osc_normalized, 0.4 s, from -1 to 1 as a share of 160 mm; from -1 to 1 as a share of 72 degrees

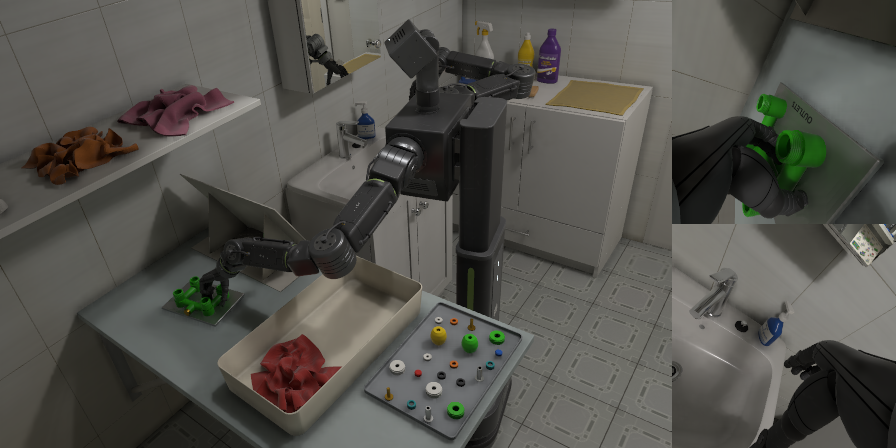R 273 -536 207, 0 0 -100, 90 -43 0, 81, tips 13 -10 103, 18 89 104, 3 90 105, -11 90 102, -24 88 86. L 506 544 25, 3 37 -93, -100 9 0, 38, tips 13 -14 104, 20 -65 105, 5 -65 106, -9 -33 56, -18 -33 50. Base. Camera -445 1395 1038, 43 -71 -55, -89 -45 -11

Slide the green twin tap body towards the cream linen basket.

[0.000, 0.000, 0.000, 0.000, 0.000, 0.000, -1.00, 0.000, 0.000, 0.000, 0.000, 0.000, 0.000, 0.000, 0.000, 0.000, 0.000, 0.000, 0.000, 0.000, 0.000, 0.000, 0.004, -0.003, 0.001, 0.000, 0.000, 0.000, 0.41, -0.001, -0.052, -0.001, -0.001, 0.038, 0.000, 0.000, 0.053, -0.004, 0.000, 0.000, 0.000, 0.000, 0.000, 0.000, 0.000, 0.000, 0.000]
